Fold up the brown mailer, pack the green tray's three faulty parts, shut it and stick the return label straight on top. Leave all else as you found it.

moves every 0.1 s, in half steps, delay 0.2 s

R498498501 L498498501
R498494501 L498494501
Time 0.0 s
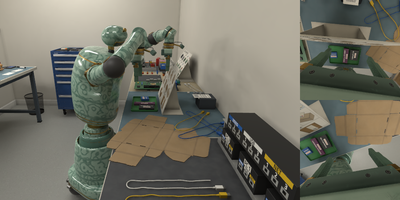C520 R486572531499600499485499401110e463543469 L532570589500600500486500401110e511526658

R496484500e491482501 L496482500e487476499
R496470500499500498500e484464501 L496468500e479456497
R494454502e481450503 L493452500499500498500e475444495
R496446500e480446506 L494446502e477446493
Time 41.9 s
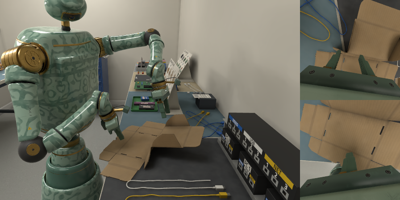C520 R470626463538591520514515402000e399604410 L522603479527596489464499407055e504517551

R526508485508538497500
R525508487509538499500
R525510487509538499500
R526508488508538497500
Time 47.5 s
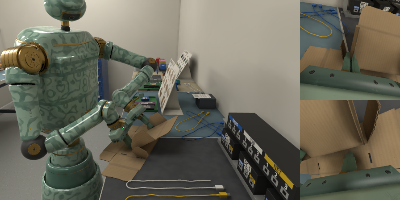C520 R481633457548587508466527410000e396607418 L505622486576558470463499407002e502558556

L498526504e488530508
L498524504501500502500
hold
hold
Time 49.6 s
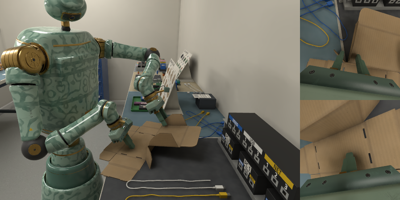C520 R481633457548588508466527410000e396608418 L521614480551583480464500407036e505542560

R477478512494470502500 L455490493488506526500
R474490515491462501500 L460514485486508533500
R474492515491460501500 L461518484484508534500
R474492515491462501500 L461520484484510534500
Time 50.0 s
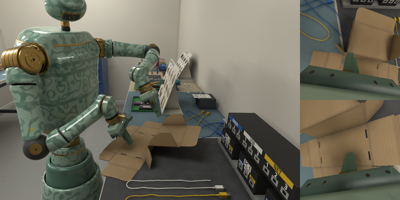C520 R478627459545588511479523405000e397607416 L511607480540587473462489408000e505541565

R473490513491462501500 L463524483484510534500
R473490513492462503500 L469536482484508534500
R473492513492462503500 L476548482484508534500
R474492515491462501500 L481558481486508533500
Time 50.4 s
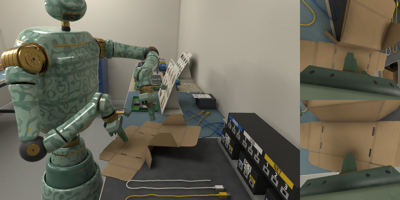C520 R472625461540590518507516402000e398605411 L503611477516591461461469413000e503546570

R474492515491462501500 L484560482486508533500
R474496515492460503500 L483560480484508534500
R475500516492460503500 L484558482484508531500
R475504516491462501500 L491536489489506519500
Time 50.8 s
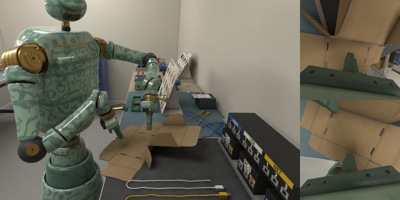C520 R466624464534591523535510407000e400603407 L499624473491587451467451419000e501557570

R476506515493462500500 L495512496
R476510515494462502500
R476510515492462503500
R476510515491462501500
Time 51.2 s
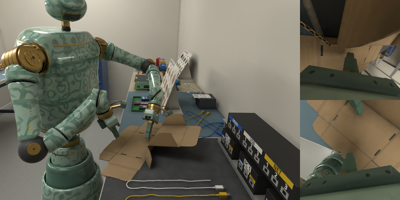C520 R461625468526593526560506420000e402601405 L497630471479581446471442424000e499561569

R478510517491462501500
R478510517491462501500
R478510517491462501500
R476510515491462501500
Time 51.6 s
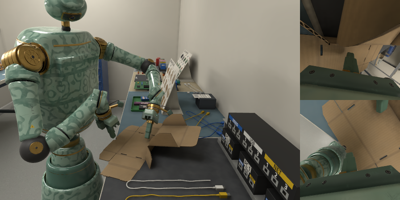C520 R456627471518595526580502440000e405600404 L497630471479582446470442424000e499561569

R478508514494464502500
R485506510497476502500
R493502504498492501500
hold
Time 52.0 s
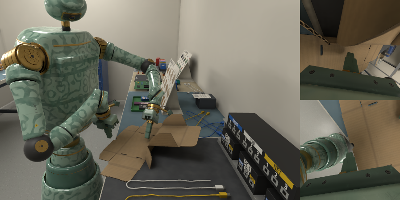C520 R452629474510596525593500463000e407599405 L497630471479582446470442424000e499561569

hold
hold
R498518497 L499512503
R497538495 L498524504
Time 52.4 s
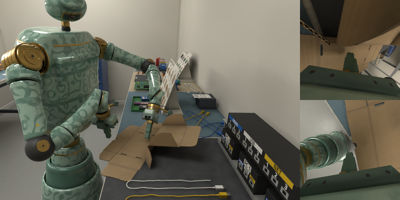C520 R451629474510597524593500464000e407599405 L497630471479582446470442424000e499561569

R498544494e467512507 L498528501
R502534496 L500526500
R502520499
L499518503503500501500
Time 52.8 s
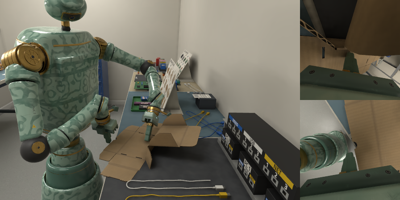C520 R451637473509597524593500464000e402601406 L497634471479581445470442424000e498564569

hold
hold
R509500496
R519498493 L498518501
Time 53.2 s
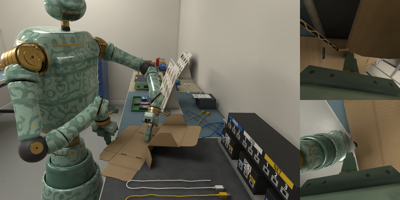C520 R451638473510597524593500464000e401601406 L497634471479581445471441425000e498564569

R516488495
R508478497
R509472496
R509470496
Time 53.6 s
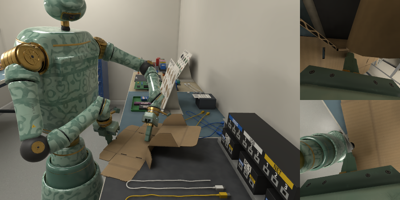C520 R453636472509597524593500464000e404601405 L497634471479581445471441425000e498564569

R512468497
R514468496
R518466495
R522464493e527488497
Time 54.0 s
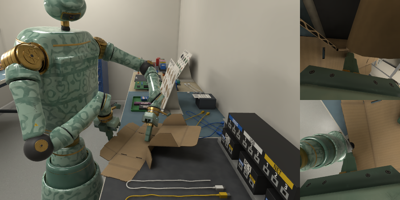C520 R455630472509597524593500464000e408599404 L497634471479581445471441424000e498564569

R525464491
R531466489
R544470491504514502500
R556478490506528506500
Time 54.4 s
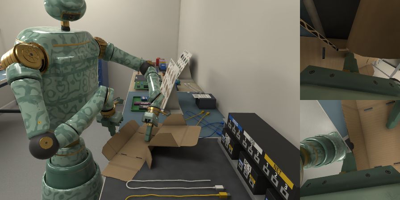C520 R459623470509597524593500464000e414595403 L497634471479581445471441424000e498564569

R565490487506534510500
R566502481506534510500e521494510
R563514476506536510500e509502513
R560524476506536510500e505506516
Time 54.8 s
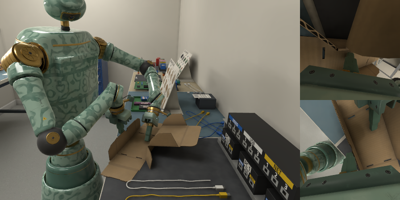C520 R471621467508596526583508445000e421592403 L497634471479581445471441424000e498564569

R554534477505536508500
R546538480505536508500 L499518503
R532534484505536508500
R524536485503536508500
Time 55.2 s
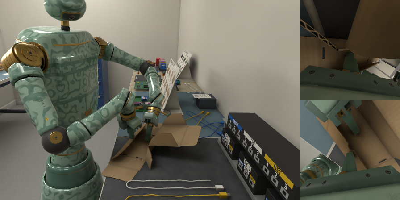C520 R481626464508595530566517427000e422593407 L498634471480581445471441425000e498564569

R517532486502538511500
R513530487502540511500
R510528486502540511500
R509528485502538511500
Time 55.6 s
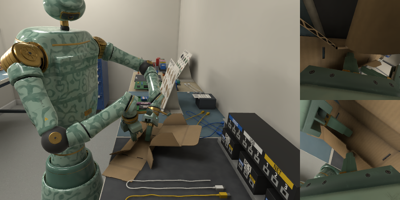C520 R482627464509594533545526415000e421594407 L498634471480581445470441425000e498564568

R507526486500538512500e487514509
R506520484500538512500
R502494485499530510500
R500470486498524508500
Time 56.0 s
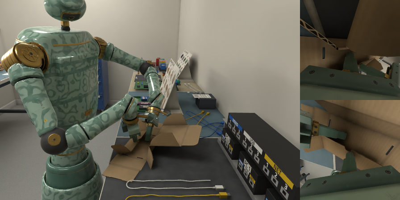C520 R484629464510593534521532407000e419596408 L498634471479581445471441425000e498564569

R501452490500520507500
R502450496502518506500
R502468499
hold
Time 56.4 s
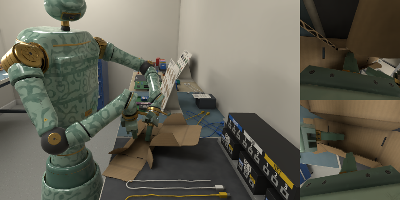C520 R483621462511594533505533406000e422592405 L498634471479581445471441425000e498564569

hold
hold
hold
R500500500
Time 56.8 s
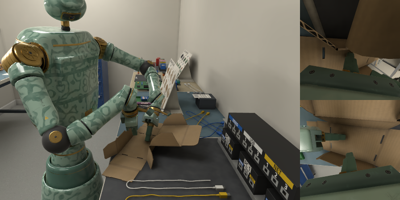C520 R484619462511594533503533406000e423592404 L498634471479581445471441424000e498564569

R501500497500504500500 L497514502
R505500490502514503500 L497494502
R509502480505522508500e493502497 L495466503e511472502
R509500477506528510500 L496428500
R507502477505528508500 L499406503
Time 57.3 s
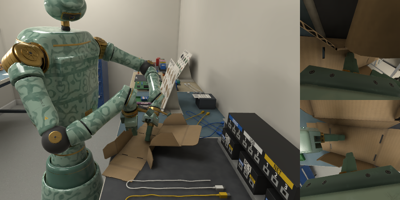C520 R484619461511594533497534406000e422592404 L497633471479582446471442424000e499562569

R507506477505528508500 L509410513502500499500
R508516478504526507500 L520428528504500500500
R506540487503518505500 L539454549504498500500
R503562493502508503500 L555476567506498498500
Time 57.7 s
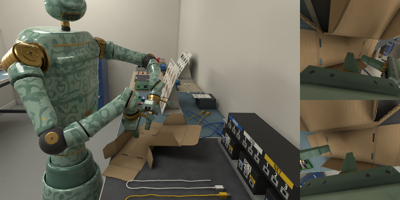C520 R486620456512593535475537410000e420592402 L499615473480582447470443423000e501551574

R502556499e479526523 L561488577508498497500
R500540500 L565490572508500497500
R498532501 L568496547506500498500
R500528500 L570504517504498500500
